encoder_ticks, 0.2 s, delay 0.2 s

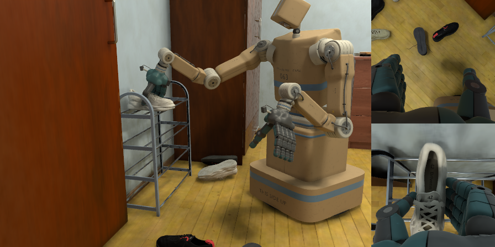R joints 68 35 69 11 -104 136, 789 -435 622, 29 -31 -90, -73 -68 0, 68, tips 0 -53 180, 43 41 184, 14 41 184, -14 41 184, -43 41 184. L joints 19 11 130 7 -106 101, 524 243 467, 42 0 -91, 0 -100 0, 156, tips 0 97 180, 43 -93 183, 14 -93 183, -14 -93 183, -43 -93 183. Torso joints 134. Camera 1498 1263 894, -47 -85 -22, -87 49 -2
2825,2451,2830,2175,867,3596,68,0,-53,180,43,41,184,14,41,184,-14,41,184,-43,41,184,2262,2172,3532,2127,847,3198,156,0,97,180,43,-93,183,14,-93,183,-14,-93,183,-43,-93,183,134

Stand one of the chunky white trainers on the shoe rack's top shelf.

2825,2452,2831,2177,865,3596,74,0,-56,180,43,44,184,14,44,184,-14,44,184,-43,44,184,2261,2172,3532,2127,847,3197,156,0,97,180,43,-93,183,14,-93,183,-14,-93,183,-43,-93,183,134
